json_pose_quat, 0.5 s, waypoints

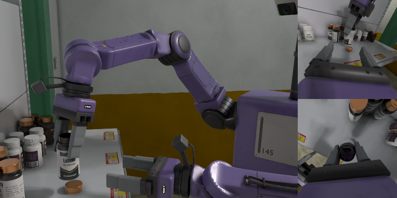R 618 -386 1212, 26 -3 -97, -8 -100 0, 47. L 577 -258 1180, 35 -94 0, -94 -35 0, 82. Camera 1013 134 1475, -79 -57 -22, -59 81 1
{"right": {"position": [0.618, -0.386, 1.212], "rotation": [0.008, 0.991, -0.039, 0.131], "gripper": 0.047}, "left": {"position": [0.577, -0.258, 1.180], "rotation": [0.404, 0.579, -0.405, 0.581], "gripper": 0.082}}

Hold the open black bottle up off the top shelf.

{"right": {"position": [0.596, -0.307, 1.212], "rotation": [-0.019, 0.981, 0.146, 0.128], "gripper": 0.040}, "left": {"position": [0.576, -0.258, 1.180]}}
